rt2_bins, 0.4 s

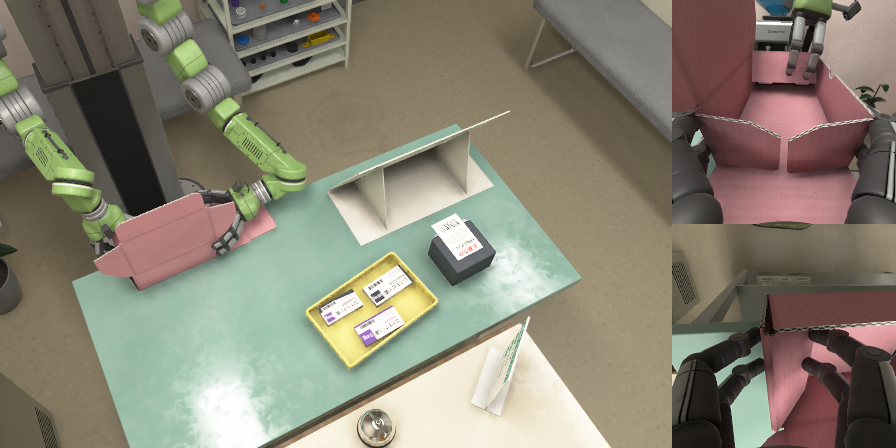R 429 -93 897, 16 15 -98, -6 99 14, 44, tips 19 -28 146, 18 32 145, -18 27 145, -18 -27 145. L 452 104 897, 3 -98 -21, -100 -3 0, 126, tips 18 80 142, 18 -80 141, -18 -80 141, -18 81 141. Base. Camera 1343 -23 2266, -46 26 -85, 46 89 3

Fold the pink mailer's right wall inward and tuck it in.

0 128 124 125 121 127 126 148 128 124 129 128 133 130 128 136 130 128 122 130 128 128 128 128 128 128 0 128 128 128 128 127 128 128 126 128 128 130 128 128 128 128
